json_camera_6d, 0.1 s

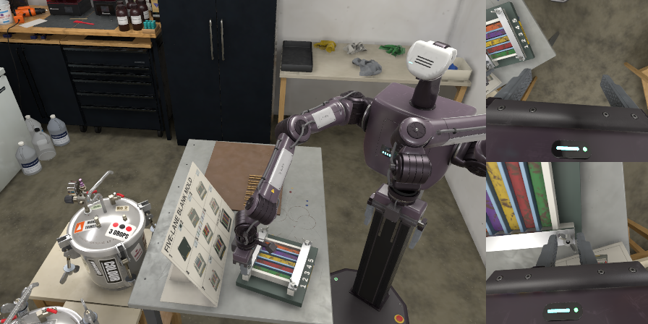R 12 348 1292, 2 78 62, -37 58 -72, 30. L 375 177 992, 1 78 62, 76 40 -51, 110. Base. Camera 1162, -1 -78 -62
{"right": {"position": [0.012, 0.348, 1.292], "rotation": [0.928, 0.219, -0.301, -0.372, 0.581, -0.724], "gripper": 0.030}, "left": {"position": [0.375, 0.177, 0.992], "rotation": [0.652, -0.476, 0.590, 0.758, 0.402, -0.513], "gripper": 0.110}, "base": [0.000, 0.000, 0.000]}

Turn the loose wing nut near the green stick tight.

{"right": {"position": [0.011, 0.349, 1.292], "rotation": [0.928, 0.218, -0.301, -0.371, 0.582, -0.723], "gripper": 0.000}, "left": {"position": [0.375, 0.176, 0.992], "rotation": [0.652, -0.475, 0.591, 0.758, 0.402, -0.513], "gripper": 0.110}, "base": [0.000, 0.000, 0.000]}
